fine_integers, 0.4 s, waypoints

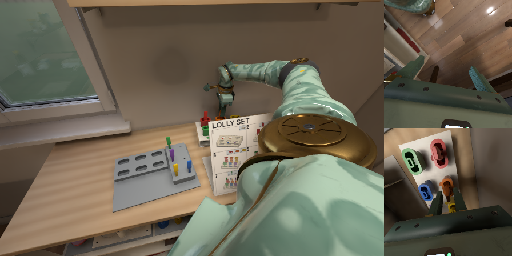R 350 -671 939, 0 1 -100, 68 -74 0, 26. L 323 430 799, 0 0 -100, 0 100 0, 110. Base. Head -54 43. Camera 102 -68 1416, 43 -60 -68, -81 -58 0
35040,-67057,93922,-29232,-11389,-48,2572,32322,43011,79861,10,-31406,-6,11000,0,0,0,-9464,7457

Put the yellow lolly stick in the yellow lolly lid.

35386,-66399,98116,-29231,-11384,-73,2572,32357,43028,79847,10,-31410,-5,11000,-3,-3,-4,-9315,7503
